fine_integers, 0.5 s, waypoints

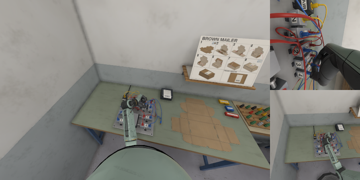R 650 -31 97, 10 -75 -65, 99 14 0, 0, tips 23 40 129, 25 65 132, 8 53 77, -14 51 69. Base. Head 7 46. Camera 110 9 835, 69 8 -72, 11 -99 0
65021,-3072,9716,15735,18075,-7250,0,2256,4031,12895,2491,6535,13157,819,5328,7739,-1351,5104,6901,0,0,0,1152,8014

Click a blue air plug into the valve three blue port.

65434,-3560,9054,15814,17737,-6718,0,2272,4461,12703,2571,5993,12871,816,5328,7751,-1352,5084,6840,12,0,0,1152,8020
